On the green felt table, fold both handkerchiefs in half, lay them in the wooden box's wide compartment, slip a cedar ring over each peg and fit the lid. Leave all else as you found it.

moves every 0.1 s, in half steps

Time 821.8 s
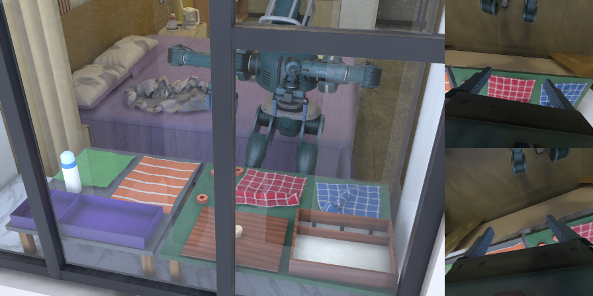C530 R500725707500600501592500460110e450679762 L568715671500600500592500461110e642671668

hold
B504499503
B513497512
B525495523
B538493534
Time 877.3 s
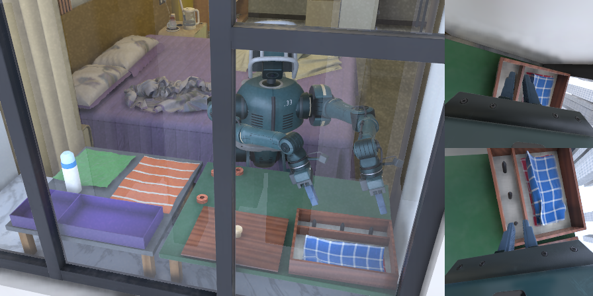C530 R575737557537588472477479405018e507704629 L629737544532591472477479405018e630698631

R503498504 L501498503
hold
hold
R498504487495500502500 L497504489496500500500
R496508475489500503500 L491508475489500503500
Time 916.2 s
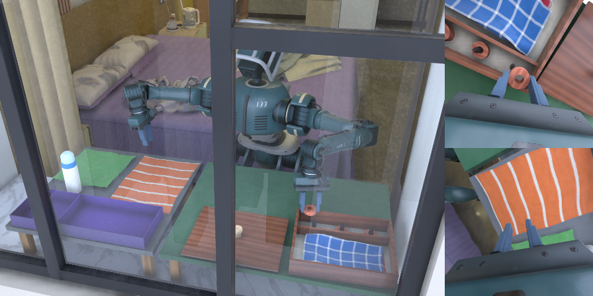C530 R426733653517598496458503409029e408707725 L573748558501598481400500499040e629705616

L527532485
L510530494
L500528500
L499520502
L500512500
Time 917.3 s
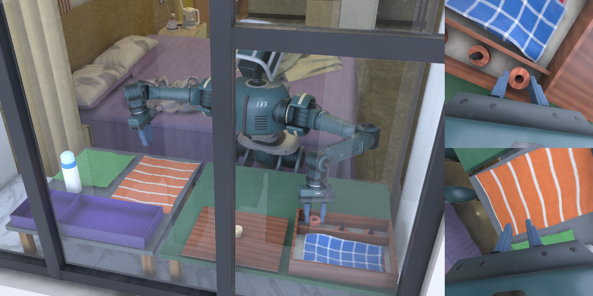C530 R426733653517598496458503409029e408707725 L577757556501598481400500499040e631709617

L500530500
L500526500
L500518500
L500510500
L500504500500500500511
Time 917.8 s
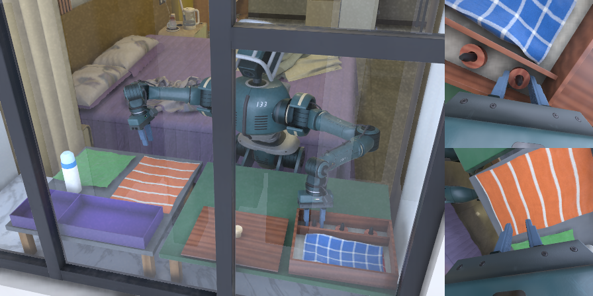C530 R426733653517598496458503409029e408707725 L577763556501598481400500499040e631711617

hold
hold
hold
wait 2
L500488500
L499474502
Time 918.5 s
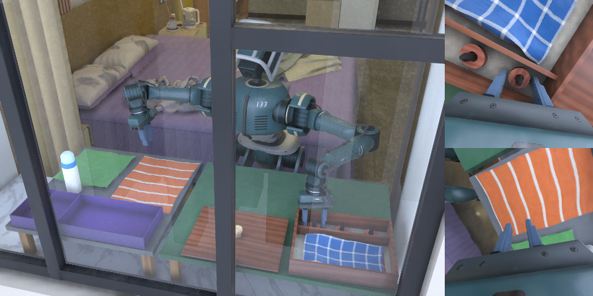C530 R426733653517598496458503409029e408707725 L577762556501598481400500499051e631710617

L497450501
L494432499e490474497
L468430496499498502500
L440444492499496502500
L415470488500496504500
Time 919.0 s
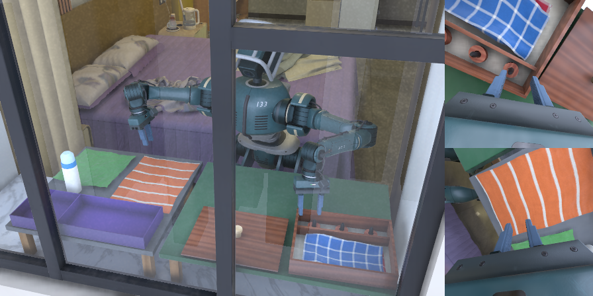C530 R426733653517598496458503409029e408707725 L570747555500598480400499497051e626705614

L406492485500494504500
L401502485500494504500
L400504486500494504503e421488473
L398504487497494505500e418486478
L399504485497494505500
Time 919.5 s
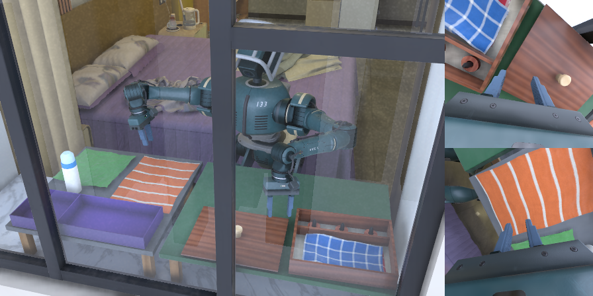C530 R426733653517598496458503409029e408707725 L543746551497598480400495492054e605701606

L401502485499494506500
L403502486500496504500
L409502487498496504500
L420504488498496504500
L445502493498496504500
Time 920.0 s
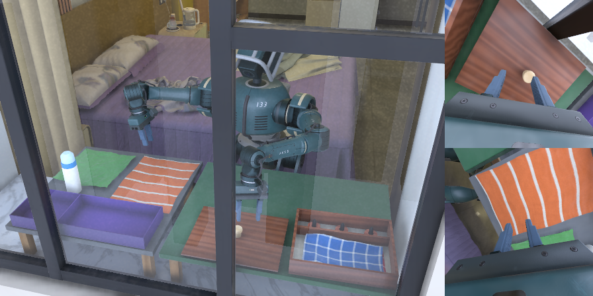C530 R426733653517598496458503409029e408707725 L518747547494598479401492487054e580702604

L466500495
L486500497
hold
L500500500
hold
L500500500
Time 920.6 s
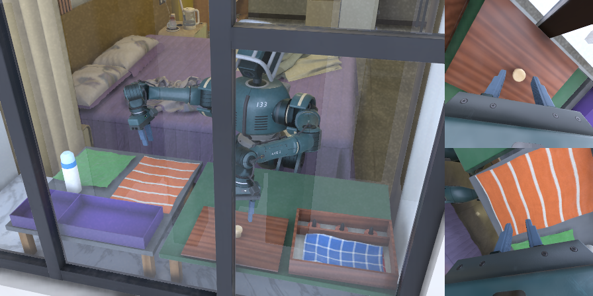C530 R426733653517598496458503409029e408707725 L514747547494597478401491486054e575702605

L498508499
L496518500500502500500
L490534501500504500500
L487546502500504500500
L491552500e496516498
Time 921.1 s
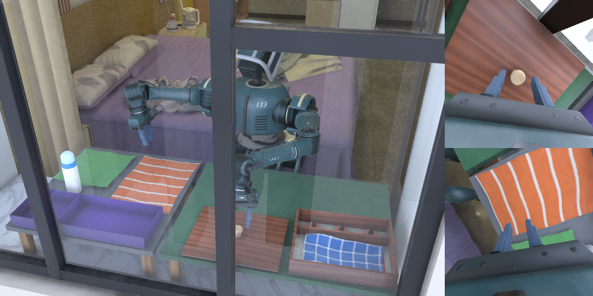C530 R426733653517598496458503409029e408707725 L512755547493597478401491489054e574706604

L496548498
L498536499
L501524498
L501510498
L500504500
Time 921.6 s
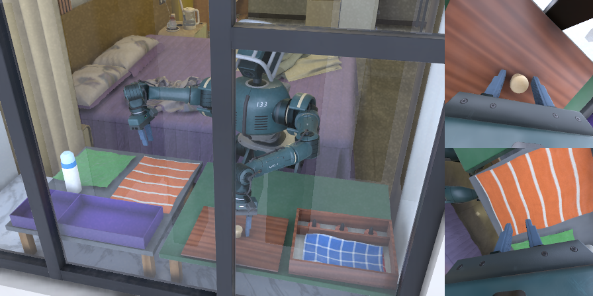C530 R426733653517598496458503409029e408707725 L511762546493597478401491489054e574709604

L500502500500502500490
hold
hold
hold
L497500501500500500460
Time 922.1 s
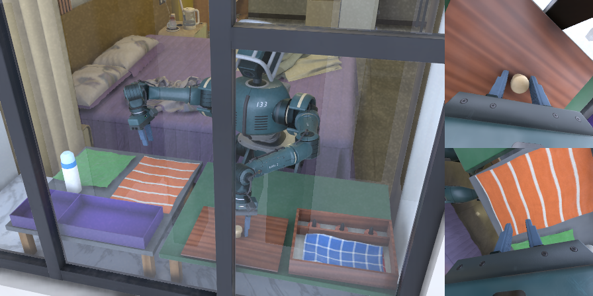C530 R426733653517598496458503409029e408707725 L512762546493597478401491489039e575709604

L497500501500500500460
L500500500500498500465
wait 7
L503500499
hold
hold
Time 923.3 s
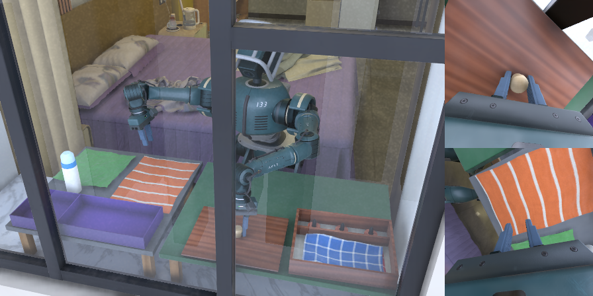C530 R426733653517598496458503409029e408707725 L511762546493597478401491489033e574709604

hold
L501488498
L501472498
L499444502
L501420503
L514414499
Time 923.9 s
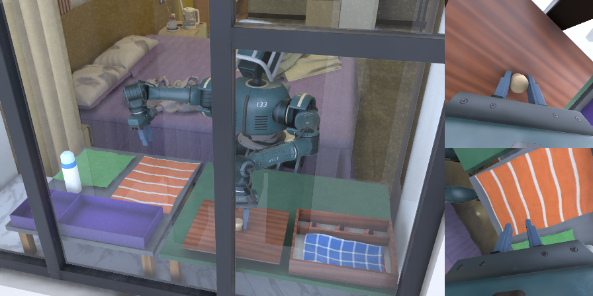C530 R426733653517598496458503409029e408707725 L512752546494597479401491488033e574705605

L532426492
L563456484e548476499
L589482478498500499500e576486498
L605496475498498499500
L605498475
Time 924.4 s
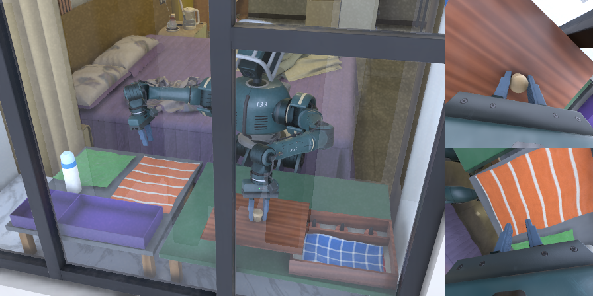C530 R426733653517598496459503409029e408707725 L530742542494597478401491488033e588700604

L603496474498498499500
L600496475
L600496475498498499500
L602498476e559502514
L602498476498498499500e555498516
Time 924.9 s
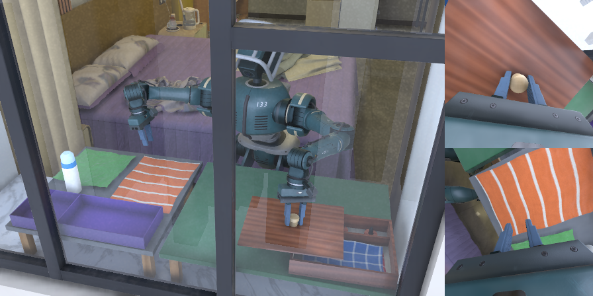C530 R426733653517598496458503409029e408707725 L558742535495597477401492488033e606702607

L602496476
L602498476498498499500
L600498475
L594504478498498499500
L580510482
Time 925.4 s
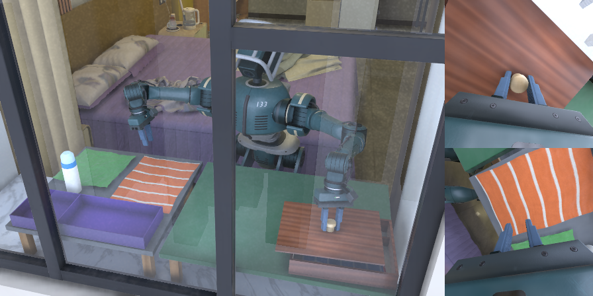C530 R426733653517598496458503409029e408707725 L586743529495597475401492486033e617704610

L558510486
L534506491
L515502497
hold
hold
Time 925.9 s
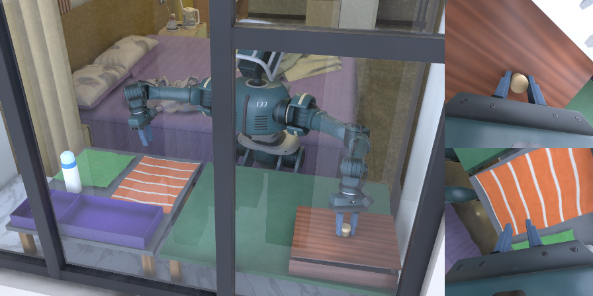C530 R426733653517598496458503409029e408707725 L595745527496597475401492486033e619706611

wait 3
L497494501
hold
hold
L499498502
hold
hold
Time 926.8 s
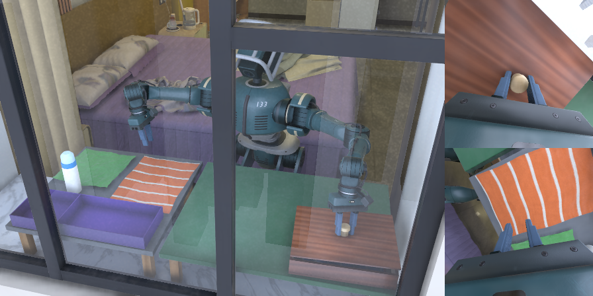C530 R426733653517598496458503409029e408707725 L594745527496597475401492486033e619706611

L502500501
L502506501
L499508502
L499508502
L501508503
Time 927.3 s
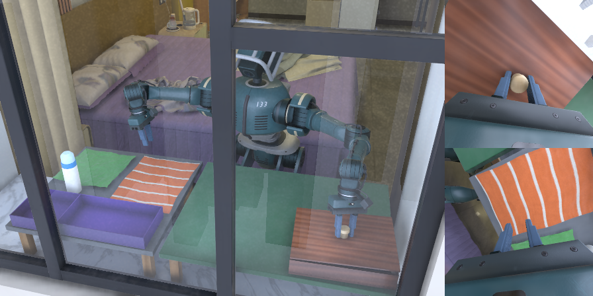C530 R426733653517598496458503409029e408707725 L594748527496597475401492486033e620706611

L502508501
L502510501
L500512500
L500498500500500500500
L500498500501500498500
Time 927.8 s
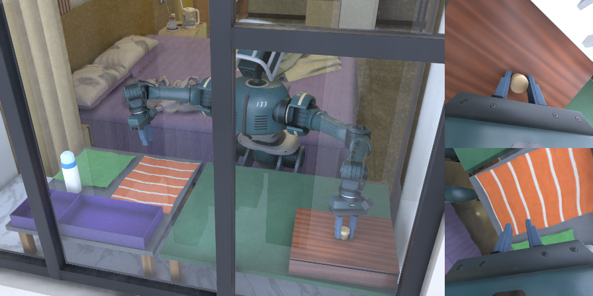C530 R426733653517598496458503409029e408707725 L594749527494597475401490486033e621707611

hold
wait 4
L501500503500500496500
L499502506
L495504509
L492504510
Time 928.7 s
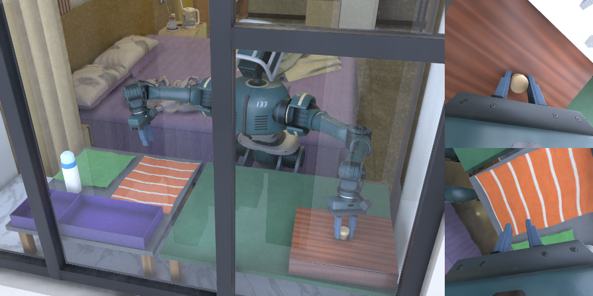C530 R426733653517598496458503409029e408707725 L594750528496597475401492486033e621708611

L493500508500500500500
L495502504502500501500
L499504502504500502500
L500504500505500503500
L501506498505500503500
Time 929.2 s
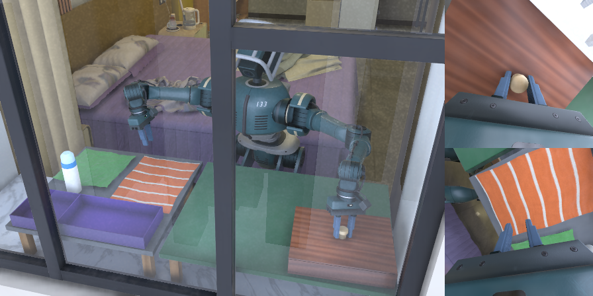C530 R426733653517598495458503409029e408707725 L593750529495597477401492486033e621708611

L499506497505500503500
hold
L501506498
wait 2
L501508498501500503519
L502504501
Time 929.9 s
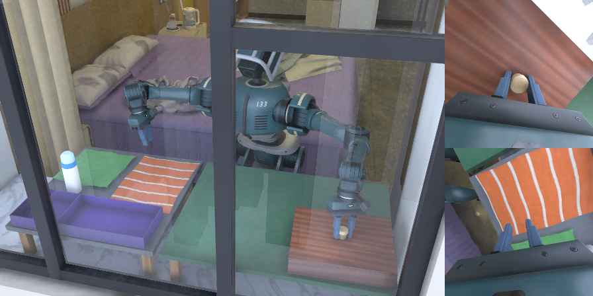C530 R426733653517598495458503409029e408707725 L593750529495597478401491486036e620708611

L504494502
L505484503
L503460506
L502442517
L504436539
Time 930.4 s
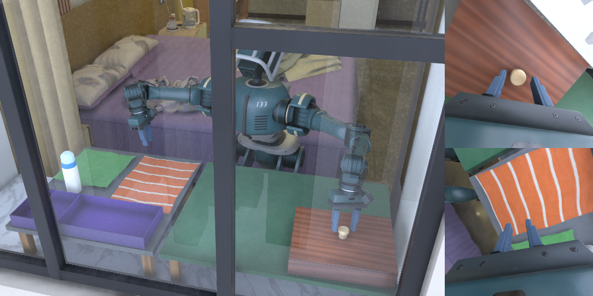C530 R426733653517598496458503409029e408707725 L594742531494597478401490486052e621705611

L508442561
L509448576
L507458579500500500500
L507466575
L506470565
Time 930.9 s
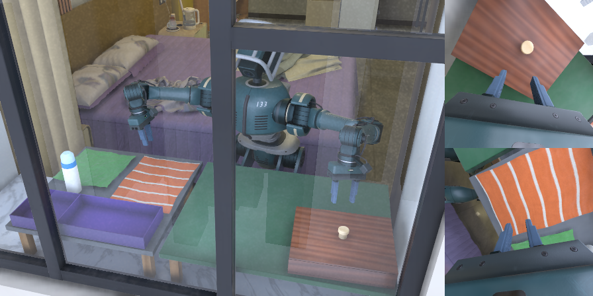C530 R426733653517598496458503409029e408707725 L596729549494597478401490486052e634705620

L505478546e522494519
L501488528
L500496513
L500500504
hold
hold
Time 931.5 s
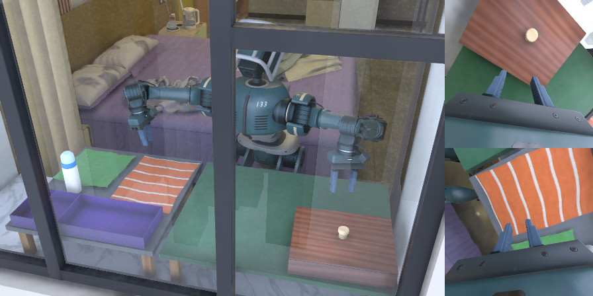C530 R426733653517598496458503409029e408707725 L596726556494597478402490486052e638704624

hold
hold
hold
L499500497
hold
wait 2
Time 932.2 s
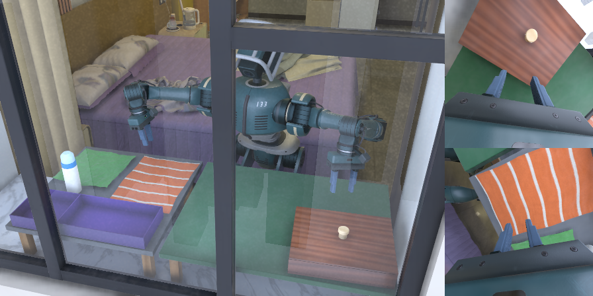C530 R426733653517598496458503409029e408707725 L596726556494597478402490486052e638704623

hold
hold
hold
hold
hold
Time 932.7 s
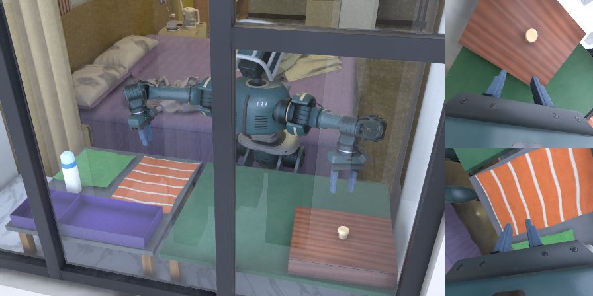C530 R426733653517598496458503409029e408707725 L596726556494597478402490486052e638704623

done
